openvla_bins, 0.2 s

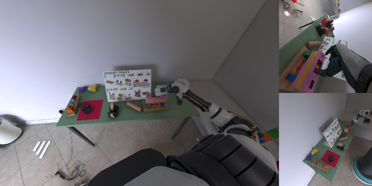R 142 20 747, -6 23 97, -99 6 -8, 42, tips 15 7 124, 15 85 125, 6 43 74, -10 40 66, -21 39 59. Base. Head -25 46. Camera 769, 0 -69 -72

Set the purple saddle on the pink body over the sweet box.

128 131 125 128 128 128 110 128 128 128 128 129 128 128 128 128 128 128 128 128 128 128 128 128 128 128 128
